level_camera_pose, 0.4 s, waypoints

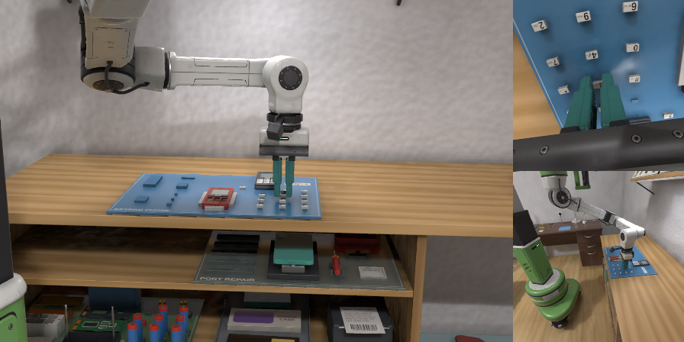R 56 339 1253, 0 100 0, -100 0 6, 12. Base. Camera 366, 0 23 97, 100 -1 0
R514585563500600500400500506012 B500500500

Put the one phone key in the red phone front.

R499581560500600500400500507010
